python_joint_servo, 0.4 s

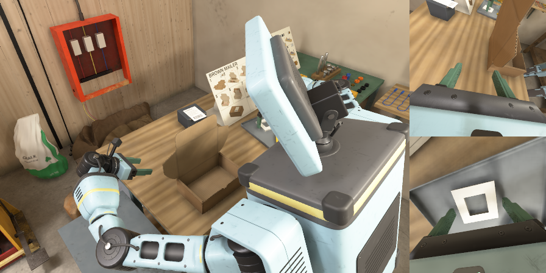R joints 103 59 -105 65 -84 70 -158, 531 -530 873, 2 0 -100, -29 -96 0, 106. L joints 83 37 -53 63 -65 83 -72, 594 192 1013, -4 -82 -57, -100 3 4, 70. Torso joints 466. Base. Camera -104 518 1760, 57 -52 -64, -69 -73 -1
right.servo_j([1.802, 1.037, -1.833, 1.132, -1.471, 1.219, -2.760])
right.gripper.move(0.106)
left.servo_j([1.452, 0.640, -0.921, 1.105, -1.128, 1.448, -1.255])
left.gripper.move(0.070)
torso.move(0.466)
base.move(0.000, 0.000, 0.000)

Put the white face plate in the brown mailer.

right.servo_j([1.800, 1.035, -1.832, 1.123, -1.463, 1.224, -2.768])
right.gripper.move(0.071)
